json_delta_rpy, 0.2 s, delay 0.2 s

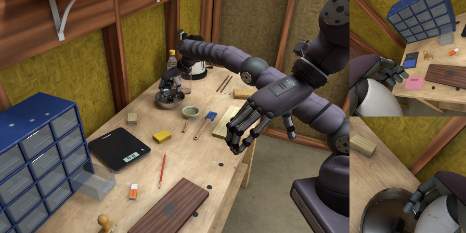R 504 -825 934, 5 1 -100, 95 -31 5, 20, tips 15 16 140, 15 67 141, 7 35 79, -9 32 70, -22 32 62. L 408 -77 1230, 0 0 -100, -100 0 0, 114, tips 15 24 137, 21 -109 141, 4 -109 141, -13 -110 136, -28 -111 118. Camera 660 345 1598, -12 -82 -56, -99 16 -2

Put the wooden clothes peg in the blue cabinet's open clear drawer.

{"right": {"position": {"x": -9.3, "y": 41.1, "z": 4.9}, "rotation": {"roll": 0.0, "pitch": 0.6, "yaw": -0.9}, "grip": 0.12, "thumb": {"thumb_x": -0.6, "thumb_y": 1.5, "thumb_z": -0.3}, "index": {"index_x": -0.1, "index_y": -1.4, "index_z": -0.3}}, "left": {"position": {"x": 0.1, "y": 0.4, "z": 0.0}}}
